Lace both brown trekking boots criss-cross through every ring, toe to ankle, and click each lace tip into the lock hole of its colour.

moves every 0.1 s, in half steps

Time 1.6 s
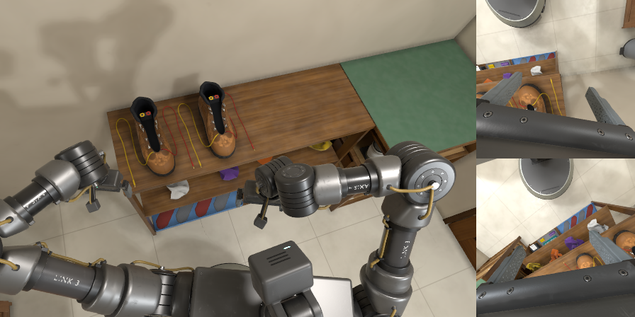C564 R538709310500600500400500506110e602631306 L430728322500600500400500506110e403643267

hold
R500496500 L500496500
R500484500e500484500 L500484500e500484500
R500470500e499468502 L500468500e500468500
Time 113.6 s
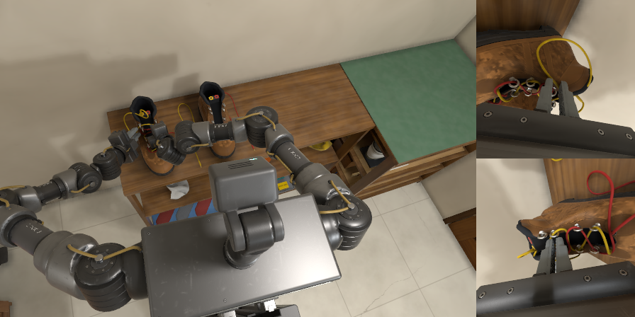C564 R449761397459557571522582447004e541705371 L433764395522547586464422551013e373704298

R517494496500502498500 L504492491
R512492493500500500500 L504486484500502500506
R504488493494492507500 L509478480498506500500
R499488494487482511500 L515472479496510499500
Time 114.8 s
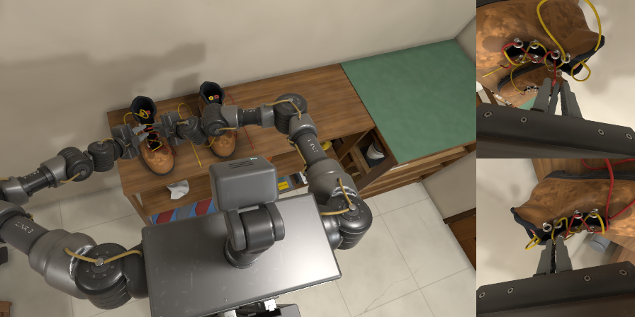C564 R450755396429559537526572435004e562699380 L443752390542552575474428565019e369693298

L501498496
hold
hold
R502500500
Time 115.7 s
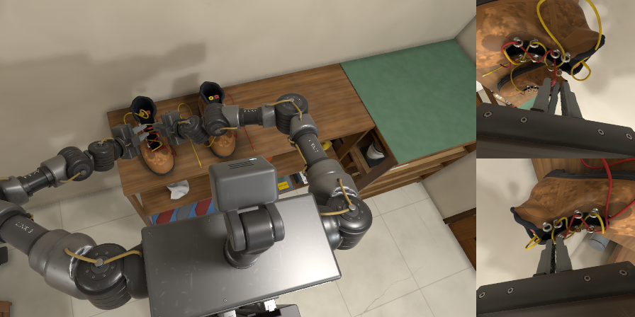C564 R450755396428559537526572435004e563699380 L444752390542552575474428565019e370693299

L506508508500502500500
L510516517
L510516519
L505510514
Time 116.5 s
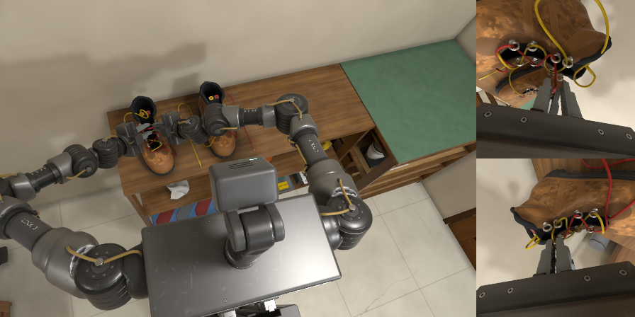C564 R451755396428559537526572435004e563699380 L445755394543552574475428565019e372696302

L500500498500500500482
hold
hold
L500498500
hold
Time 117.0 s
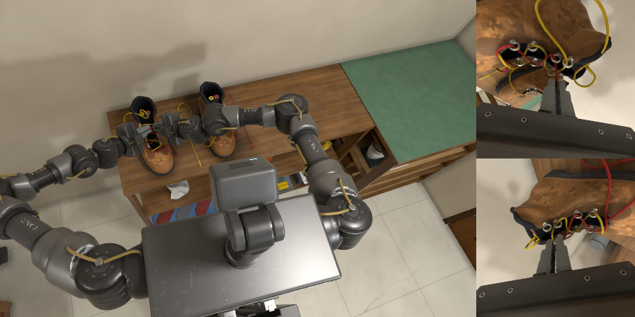C564 R451755396428559537526572435004e563699380 L445755394543552574475428565005e372696302

hold
R502498500500500500510
hold
hold
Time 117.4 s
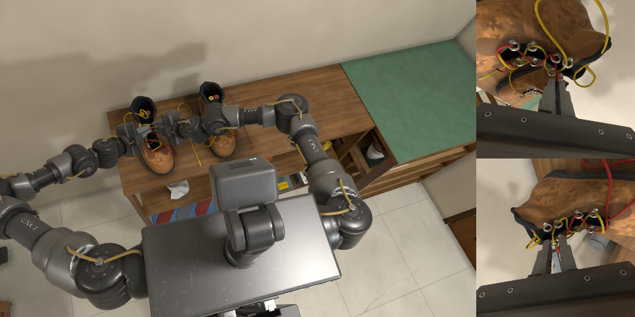C564 R451755396428559537526572435014e563699381 L445755394542552574475428565005e372696302

R500500498
R502500499
R516496502
R530494505501500502500e529492507
R531496510502504507500 L496500507500502508500e503486513
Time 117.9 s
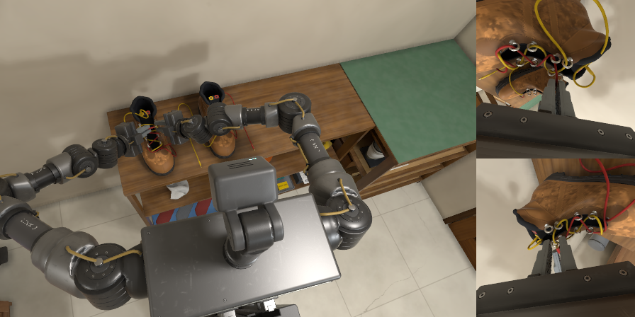C564 R454754396428559537526572436014e566698381 L445755394543552574474428565005e372696302

R524500510502506509500 L490500514498502518500
R519502513502508511500 L487500518497502522500
R515502514503508513500 L485502519497502522500
R508502508503508513500 L489506518498502518500
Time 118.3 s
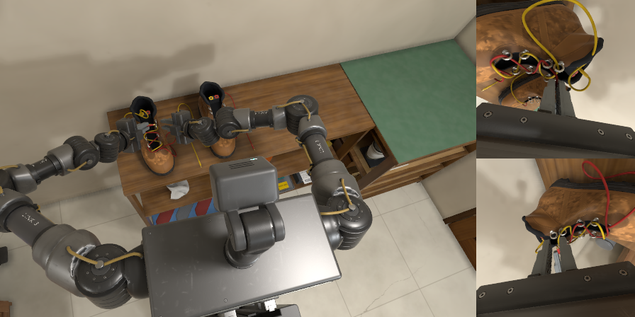C564 R458754399426553541518574436014e572702381 L443755396537558573484427566005e373691307

R501502504503508511500 L496508516497502512500
R499502504503508511500 L499508514498502510500
R499502504503508511500 L498506516498502510500
R500500502502506509500 L500504510
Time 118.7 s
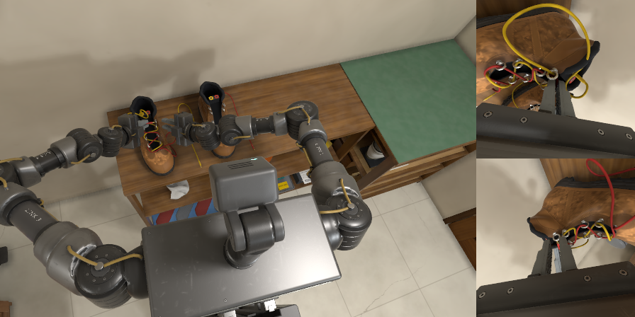C564 R458755400424545547506577437014e574707379 L442757401532563571493427568005e376690311

R500500500
hold
hold
hold
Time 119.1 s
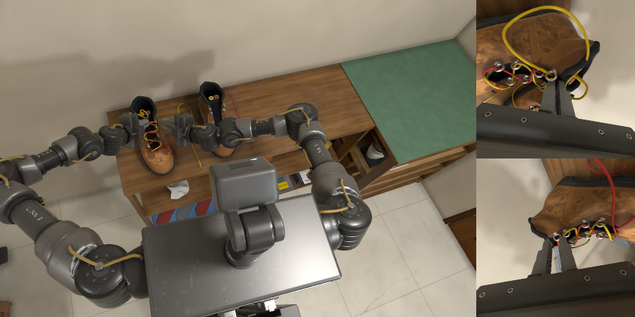C564 R458755400424544548504577437014e574708379 L442757401532563571494427568005e376690312

hold
L500500500
R498500500
hold
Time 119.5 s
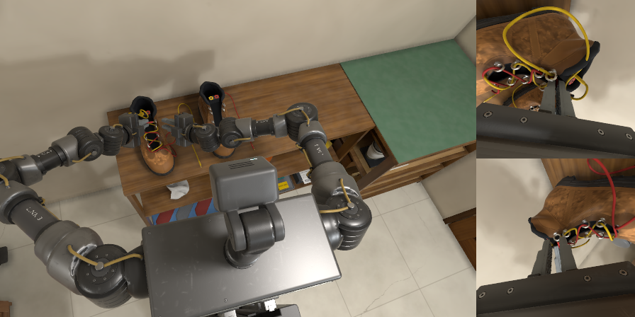C564 R458755400424544548504577437014e574708379 L442757401532563571494427568005e376690312

hold
hold
L504502501
R500500502 L509504504
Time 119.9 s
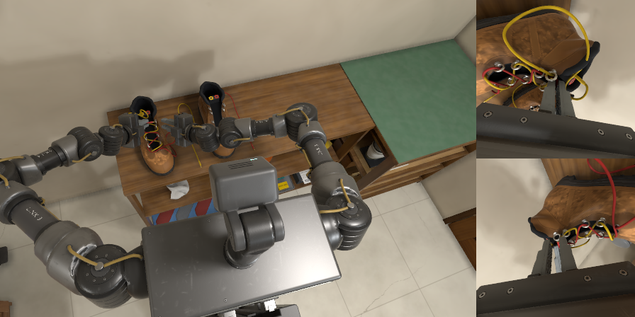C564 R458755400424544548504577437014e574708379 L442757401532563571493427568005e376690312

R494506509 L513504507507506498500
R490514516 L513504507511510497500
R488514516 L511504505511510497500
R489510510 L513502505509508496500
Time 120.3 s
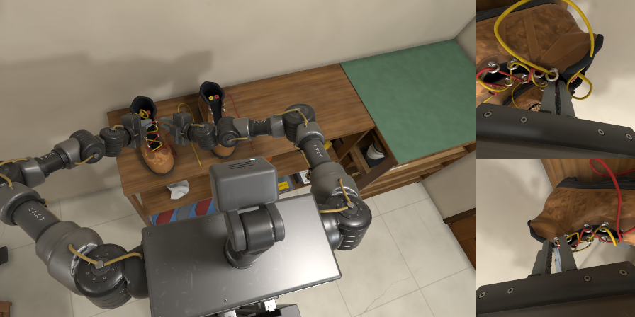C564 R456757403424544548504577437014e572709378 L445759402537558572496423564005e377693311

R492508508 L513502505507508498500
R496510509 L513500505507508498500
R494508509 L509500504
R490508506
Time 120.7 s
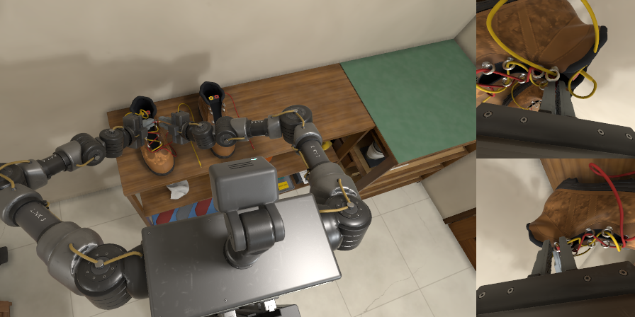C564 R454759405424544548504577437014e570710378 L447759403541555573497421561005e377695311

R491504502 L502500500
R496502501
hold
hold
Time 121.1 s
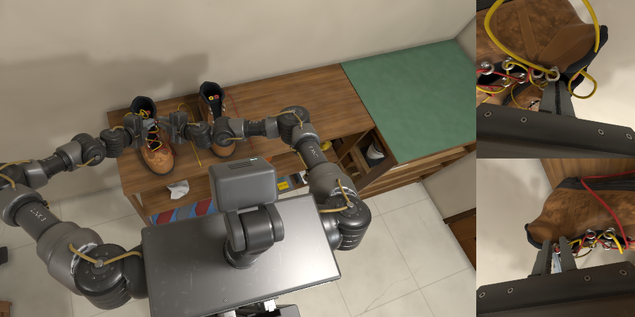C564 R453760405424544548504577437014e568710377 L447759403541554573497421561005e377695311

R500500500500500500486
hold
hold
hold
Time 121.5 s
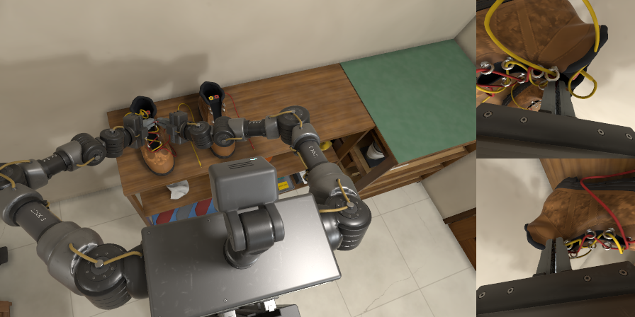C564 R453760405424544548505577437005e568710377 L447759403541554573497421561005e377695311

L500500500500500500510
L500500500500500500508
hold
hold
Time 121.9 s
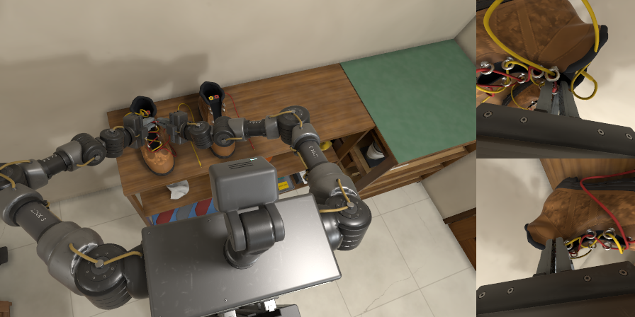C564 R453760405424544548504577437004e568710377 L447759403541554573497421561013e377695311

R502500500
R506500501
R512500503500500498500
R516500504501500494500
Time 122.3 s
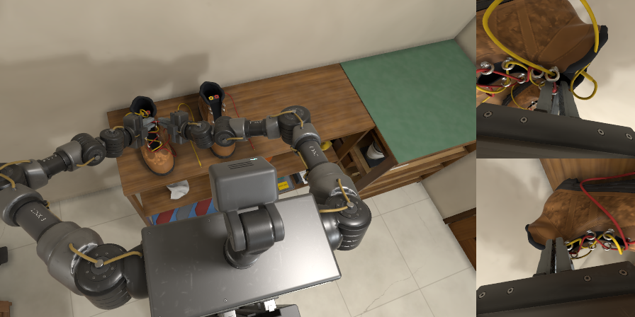C564 R454760405424544548505577437004e569710378 L447759403542554573497421561013e377695311

R519498507503498488500e506476510
R523498508504496484500e507470512
R527498509506498485500e512472511
R531498510506498485500
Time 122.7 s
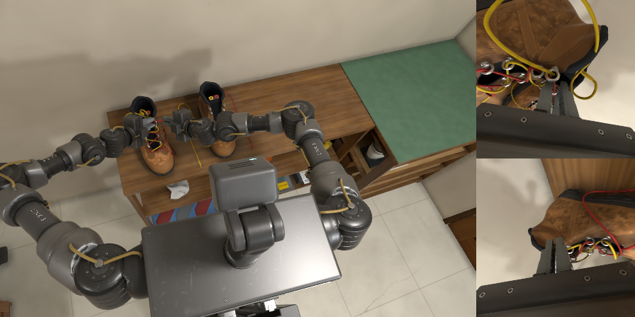C564 R458760407428550548513579440004e571705380 L447759403542554573497421561013e377695311

R533492510505496487500 L500498498
R538478511502496490500 L503490486
R545464511501498494500 L502482474500500500508
R541450508501498496500 L501476469
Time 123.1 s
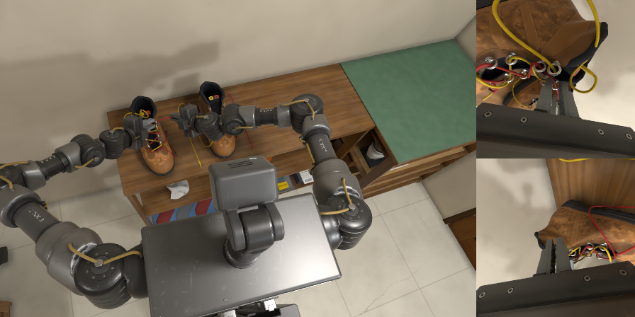C564 R466756409430554548521579442004e577699382 L447757401542554573497421561013e376694310

R535442507 L499476469
R531438508500498500500e534454511 L501478469
R527446507e529454509 L500484473
R515466506500498500500 L500490484
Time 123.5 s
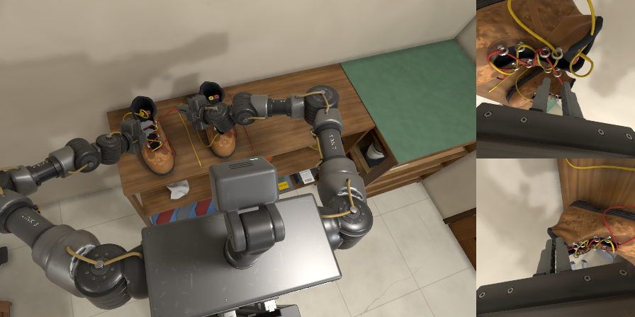C564 R472745410430554547522579443004e584690384 L447753395542554573497421561021e373692305

R506486501
hold
R500500500
hold
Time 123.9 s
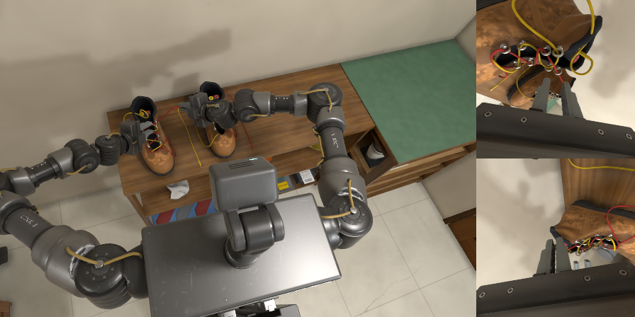C564 R474742411430554547522579443004e585689384 L447752394542554573497421561021e372692305

hold
L500498498
hold
hold
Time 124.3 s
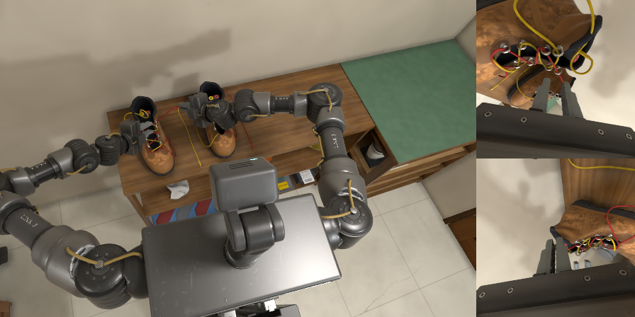C564 R474742411430554547522579443004e585689384 L447752393542554573497421561021e372692305

hold
hold
hold
hold
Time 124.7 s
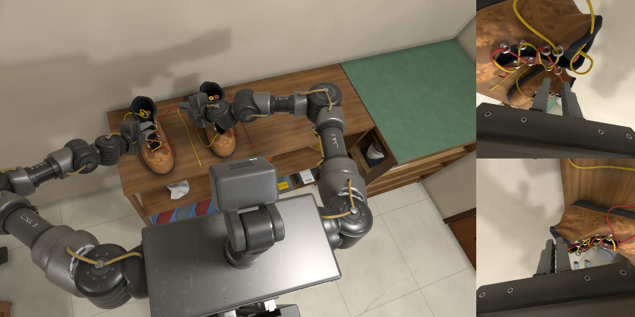C564 R474742411430554547522579443004e585689384 L447752394542554573497421561021e372692305

hold
hold
R504460501499500498500 L493492496493502494500
R508420500497498495500 L485484494487504486500e490472491
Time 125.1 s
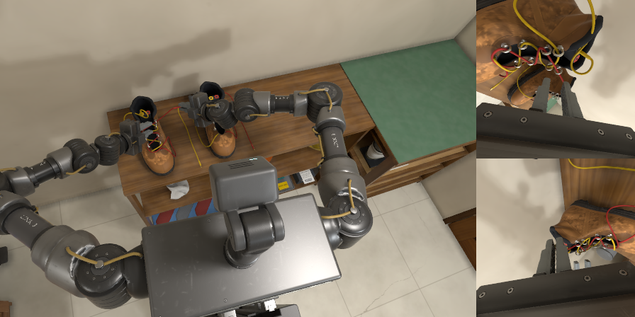C564 R474739411430554547523578442004e585687385 L447752393543555572496422562021e372691304

R510400500498498493500 L481478495485506484500
R510400500498498493500 L481478493485508484500
R516400504499498496500e506416501 L481478493483508484500
R521400505499498496500e514414495 L481476495482508481500
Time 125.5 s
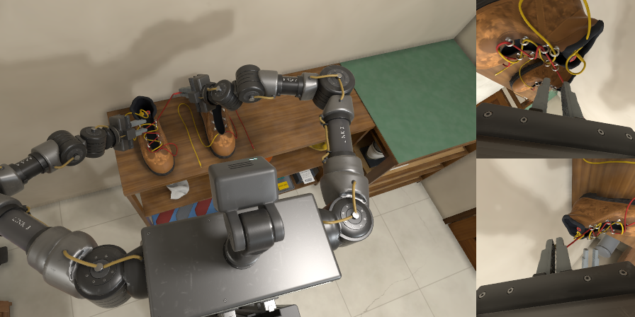C564 R476721411432558545527577442004e586669386 L443748392552557564491429570021e370685302

R523402506499498496500e516424492 L481474495482508481500
R523402506499498496500e513428489 L481474495482508481500
R523402506499498496500e512428486 L479474495482508481500
R523402506501498496500e514430483 L479474493482508481500
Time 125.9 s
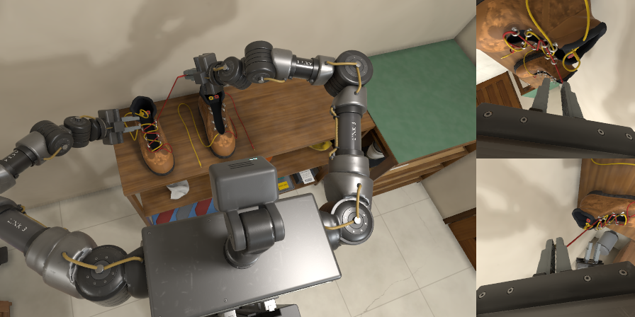C564 R481697413433561543531575442004e589653383 L438742391565556552486442580021e368682300

R523402508501498496500e513432481 L479474493480508481500
R523402508 L479472495482508481500
R523402506499498498500 L479472495482508481500
R521406505499498496500 L481474495482506481500
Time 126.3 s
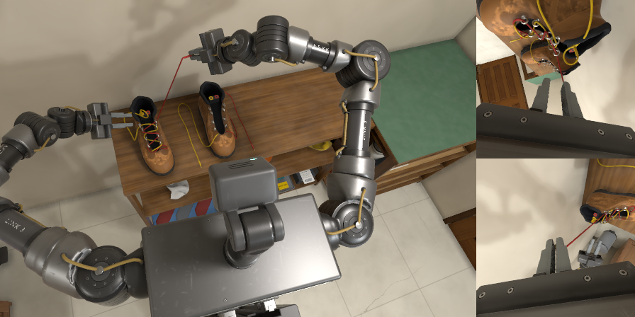C564 R486677414434562542534574442004e592640379 L433736390575552540483456588021e368679300

R514440503 L488484497488504489500
hold
R502496500
hold
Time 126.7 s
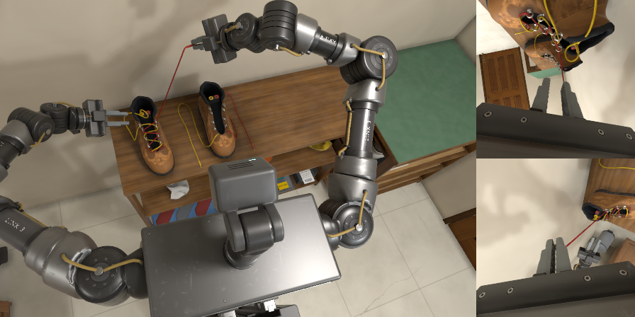C564 R487669414435564542535574442004e592635377 L432734389578550536483462591021e369679301

hold
hold
R494524501489500510500 L514492510499502498500
R486548505477502519500 L528486521495502495500
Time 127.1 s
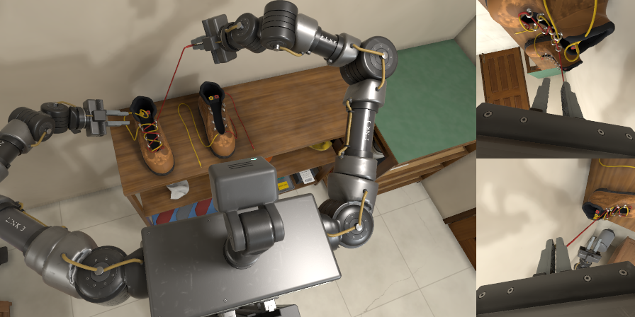C564 R487671414434563540533573440004e593637378 L433733390579550536483462591021e369679302

R485560511472502522500 L534484531494502492500
R485562513472500522500e514564518 L533484533494502492500
R484558508472500522500e515568516 L532484530493502494500
R483556504472500522500e511574515 L531480526495502495500
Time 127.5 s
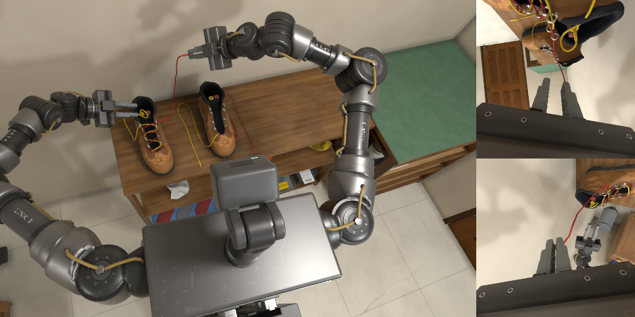C564 R484682417425560529523565427004e595652382 L439731396582548532483467593021e374679310

R483556504472500522500e507574512 L531480524496502493500
R484556506472500522500 L531482526494502492500
R485556509474502522500 L532482528493504494500
R484558508474500522500 L532482528493504494500
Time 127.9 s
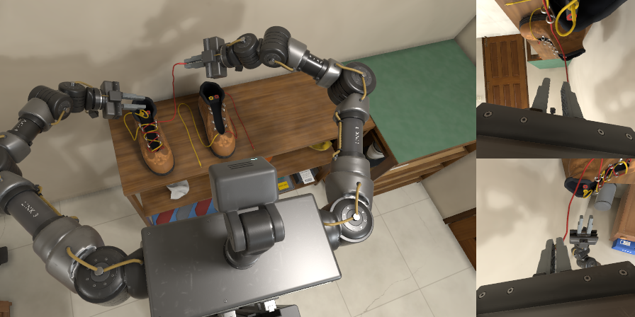C564 R480695418415551517512549414004e596668384 L446726402585545528483472595021e379679317

R475566502472496522500 L534482529494502492500
R465574493472490522500 L534482529494502492500
R459580492472488522500 L534480531494502492500
R458580494474488520500 L534478531494502492500
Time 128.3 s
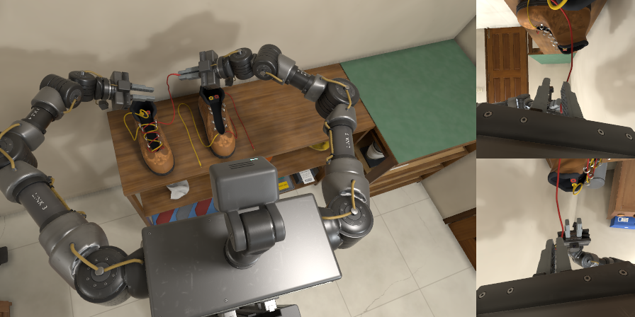C564 R474709418409540504511534407004e592685384 L453723408587542525484477596021e385679325

R460580494474488520500 L534480531494502492500
R463574493474488520500 L532482528496504493500
R479546495485492513500 L520488517497502497500
hold
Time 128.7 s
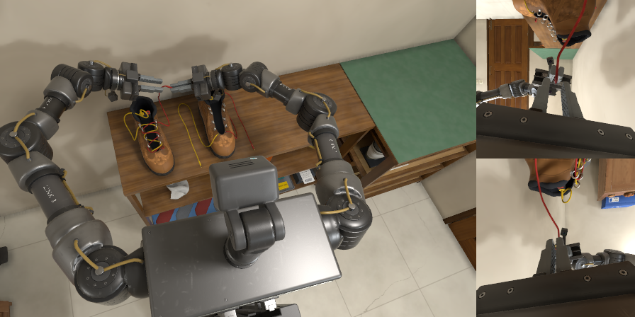C564 R466726417404525489516517403004e582699382 L460719415590539521485483597021e392678332

R500498498
hold
hold
hold
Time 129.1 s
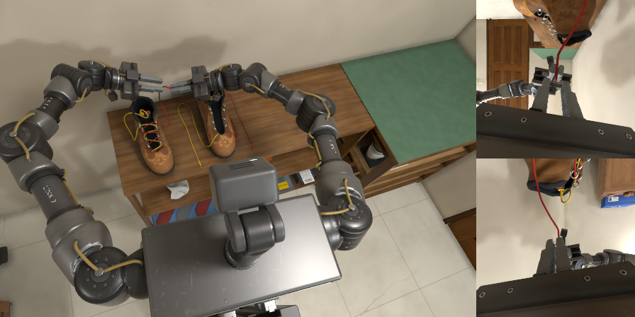C564 R466725416404526489516518403004e582699382 L460718414590539521485483597021e392678332

R501500504 L499502504
hold
L500500500
hold
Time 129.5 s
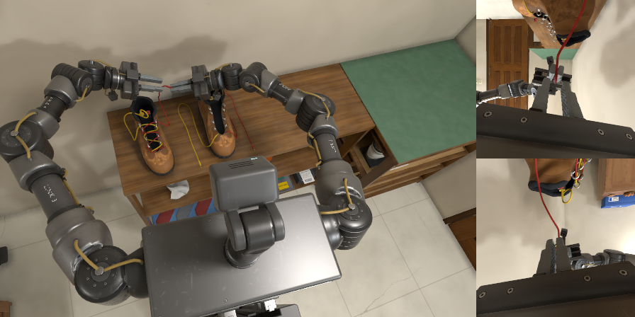C564 R466726417404526489516518403004e582699382 L459719415590539521485483597021e392678332

hold
hold
hold
hold
